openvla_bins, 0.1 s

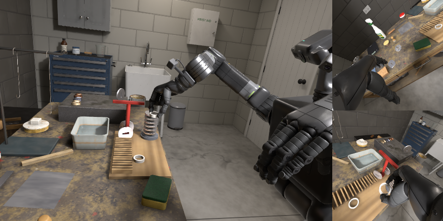R -40 5 775, -37 92 9, -63 -32 71, 21, tips 15 20 124, 15 68 125, 7 44 67, -10 41 59, -21 40 54. L 210 94 348, -12 94 32, 98 6 19, 96, tips 15 12 123, 21 -106 124, 4 -106 125, -13 -107 122, -28 -104 102. Base. Camera 411, 12 -94 -32

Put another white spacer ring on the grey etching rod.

126 115 141 130 118 124 16 128 128 128 128 128 128 128 128 128 128 128 128 128 128 128 128 128 128 128 128 128 255 128 128 128 128 128 128 128 128 128 128 128 128 128 128 128 128 128 128
